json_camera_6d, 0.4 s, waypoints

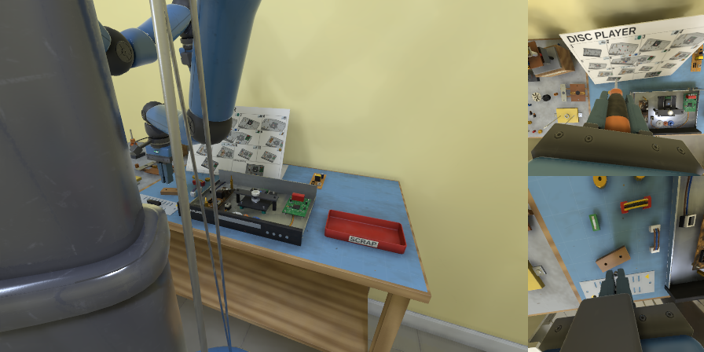R -337 10 839, -1 91 42, 94 15 -31, 8. L -224 -327 867, 7 78 62, 84 29 -46, 30. Base. Camera 436, 1 -90 -43
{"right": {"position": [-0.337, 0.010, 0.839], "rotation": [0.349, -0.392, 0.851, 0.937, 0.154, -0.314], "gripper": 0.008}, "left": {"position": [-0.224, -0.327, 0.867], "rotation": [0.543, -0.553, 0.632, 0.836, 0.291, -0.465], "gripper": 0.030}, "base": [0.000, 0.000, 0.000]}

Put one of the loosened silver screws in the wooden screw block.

{"right": {"position": [-0.355, 0.012, 0.852], "rotation": [0.349, -0.393, 0.851, 0.937, 0.160, -0.311], "gripper": 0.007}, "left": {"position": [-0.224, -0.328, 0.867], "rotation": [0.543, -0.553, 0.631, 0.836, 0.290, -0.465], "gripper": 0.000}, "base": [0.000, 0.000, 0.000]}
